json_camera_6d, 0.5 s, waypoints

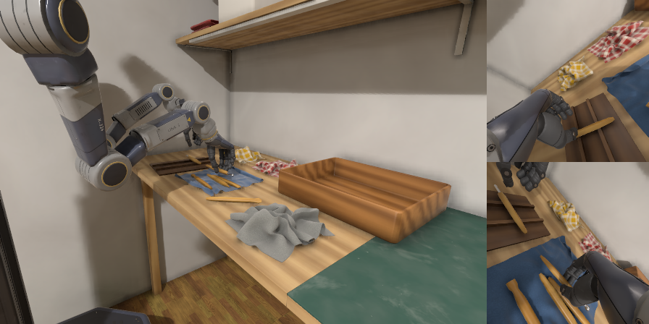R -88 24 932, 2 97 24, 56 -21 80, 7, tips 16 37 123, 20 61 125, 4 58 125, -13 53 121, -27 56 109. L -208 -81 1103, -1 96 26, -77 16 -62, 24, tips 15 -27 124, 21 -67 126, 4 -66 125, -13 -67 122, -28 -69 109. Base. Camera 1070, 1 -96 -27
{"right": {"position": [-0.088, 0.024, 0.932], "rotation": [-0.829, -0.120, 0.546, 0.558, -0.214, 0.802], "gripper": 0.007, "thumb": [0.016, 0.037, 0.123], "index": [0.020, 0.061, 0.125], "middle": [0.004, 0.058, 0.125], "ring": [-0.013, 0.053, 0.121], "little": [-0.027, 0.056, 0.109]}, "left": {"position": [-0.208, -0.081, 1.103], "rotation": [0.638, 0.206, -0.742, -0.770, 0.164, -0.617], "gripper": 0.024, "thumb": [0.015, -0.027, 0.124], "index": [0.021, -0.067, 0.126], "middle": [0.004, -0.066, 0.125], "ring": [-0.013, -0.067, 0.122], "little": [-0.028, -0.069, 0.109]}, "base": [0.000, 0.000, 0.000]}

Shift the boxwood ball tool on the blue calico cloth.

{"right": {"position": [-0.064, 0.031, 0.945], "rotation": [-0.786, -0.146, 0.601, 0.619, -0.207, 0.758], "gripper": 0.000, "thumb": [0.014, 0.059, 0.114], "index": [0.021, 0.044, 0.119], "middle": [0.005, 0.050, 0.122], "ring": [-0.012, 0.052, 0.121], "little": [-0.027, 0.057, 0.109]}, "left": {"position": [-0.208, -0.081, 1.103], "rotation": [0.638, 0.206, -0.742, -0.770, 0.164, -0.617], "gripper": 0.024, "thumb": [0.015, -0.027, 0.125], "index": [0.021, -0.067, 0.125], "middle": [0.004, -0.066, 0.125], "ring": [-0.013, -0.067, 0.121], "little": [-0.028, -0.069, 0.109]}, "base": [0.000, 0.000, 0.000]}
